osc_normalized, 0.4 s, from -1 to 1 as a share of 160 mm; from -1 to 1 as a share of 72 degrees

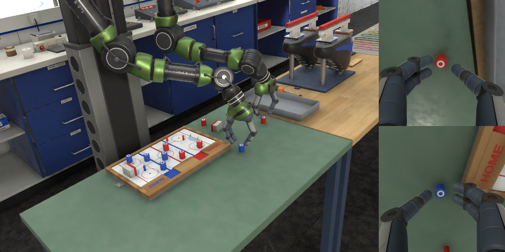R 457 156 52, -6 -3 -100, -95 -30 6, 31, tips 0 -25 146, 12 23 147, -12 24 147. L 389 395 47, -2 -5 -100, 36 93 -6, 31, tips 0 25 145, 12 -23 147, -12 -24 146. Base. Camera 1179 -686 693, -68 58 -46, 68 72 -10

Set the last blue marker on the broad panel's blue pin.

[0.003, 0.026, -0.009, 0.001, 0.002, 0.007, 0.51, 0.000, 0.000, 0.000, 0.000, 0.000, 0.000, 0.000, 0.000, 0.000, 0.000, 0.000, 0.000, 0.000, 0.000, 0.000, 0.51, 0.000, 0.000, 0.000, 0.000, 0.000, 0.000, 0.000, 0.000, 0.000, 0.000, 0.000, 0.000]
